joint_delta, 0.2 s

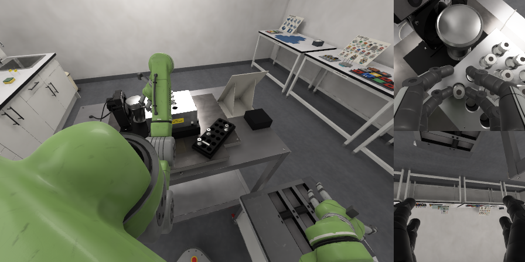R joints -21 -23 37 125 115 111 77, 500 -169 1178, 79 -22 -57, 28 96 0, 126, tips 18 -74 147, 18 74 147, -18 74 147, -18 -74 147. L joints 43 12 75 44 95 146 -104, 390 637 1237, -10 49 -87, 98 20 0, 17, tips 18 17 146, 18 -16 147, -18 -16 146, -18 16 146. Torso joints 836. Base. Head 42 46. Camera 93 56 1683, 52 46 -72, 67 -74 0

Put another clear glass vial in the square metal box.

Rt500500500i500500500m500500500r500500500 L500500502498499501499511t500506500i500494500m500499498r500501498 B500500500
